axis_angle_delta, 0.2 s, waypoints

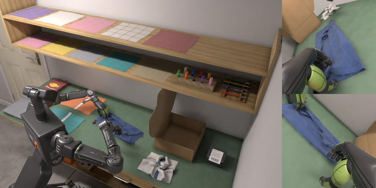R 405 -184 128, -1 -1 -100, 94 34 -2, 59, tips 15 10 124, 21 84 125, 4 84 125, -13 85 121, -27 87 109. L 543 163 22, 3 -18 -98, -19 96 -18, 42, tips 15 -18 124, 21 -75 125, 4 -75 125, -13 -76 122, -28 -78 109. Base. Camera -285 -1230 1384, 55 60 -58, 74 -67 0

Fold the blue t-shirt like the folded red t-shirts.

right position: 0.0 0.0 0.0; gripper: 5.9; thumb: 0.0 0.0 0.0; index: 0.0 0.0 0.0; middle: 0.0 0.0 0.0; ring: 0.0 -0.1 0.0; little: 0.0 0.0 0.0
left position: 0.0 0.0 -0.4; rotation: 0.87 0.48 -0.12 0.1; gripper: 4.2; thumb: 0.0 0.0 0.0; index: 0.0 0.0 0.0; middle: 0.0 0.0 0.0; ring: 0.0 0.0 0.0; little: 0.0 0.0 0.0
base: 0.0 0.0 0.0
